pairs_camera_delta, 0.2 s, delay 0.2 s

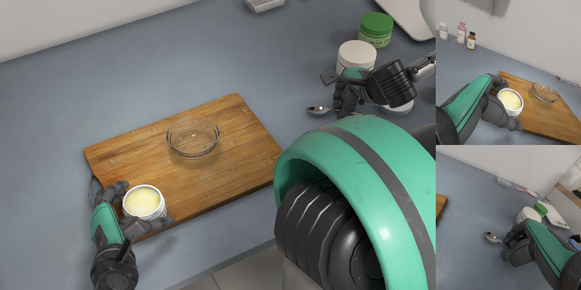R 246 -72 1109, -15 58 80, 4 -80 59, 18, tips 15 30 124, 21 63 125, 4 63 125, -12 64 122, -28 66 109. L -125 101 932, 49 -22 84, 79 51 -33, 88, tips 15 5 125, 21 -98 125, 4 -98 125, -12 -99 122, -28 -99 105. Camera 1570, -3 -67 -75

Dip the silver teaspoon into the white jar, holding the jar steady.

R: position x=+0 y=+1 z=+2 grip=-1 thumb thumb_x=+0 thumb_y=+0 thumb_z=+0 index index_x=+0 index_y=+0 index_z=+0 middle middle_x=+0 middle_y=+0 middle_z=+0 ring ring_x=+0 ring_y=+0 ring_z=+0 | L: position x=+0 y=-1 z=-1 rotation rx=+0.0 ry=-0.1 rz=+0.0 grip=+1 thumb thumb_x=+0 thumb_y=+0 thumb_z=+0 index index_x=+0 index_y=+0 index_z=+0 middle middle_x=+0 middle_y=+0 middle_z=+0 ring ring_x=+0 ring_y=+0 ring_z=+0 little little_x=+0 little_y=+0 little_z=+0
